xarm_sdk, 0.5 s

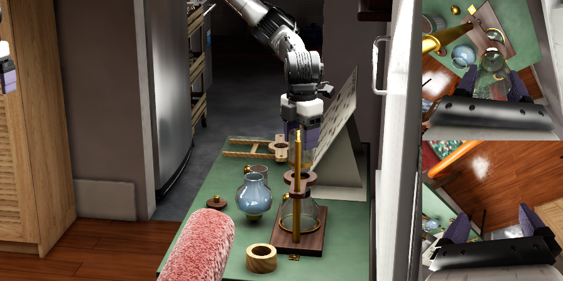R 537 12 379, 0 0 -100, 0 -100 0, 94. L 272 691 246, 0 1 -100, 51 86 1, 57. Base. Camera 1733 1199 845, -83 -42 -36, -44 90 -3
right.set_servo_cartesian([537.3, 12.1, 379.1, 180.0, 0.0, 0.0])
right.set_gripper_position(850)
left.set_servo_cartesian([272.3, 691.0, 245.6, 179.7, -0.2, 149.3])
left.set_gripper_position(512)
base.move(0.0, 0.0, 0.0)

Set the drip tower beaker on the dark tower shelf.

right.set_servo_cartesian([537.3, 12.3, 379.3, 180.0, 0.0, 0.0])
left.set_servo_cartesian([271.3, 691.3, 233.8, 179.7, -0.2, 149.3])
left.set_gripper_position(408)
base.move(0.0, -0.1, 0.0)
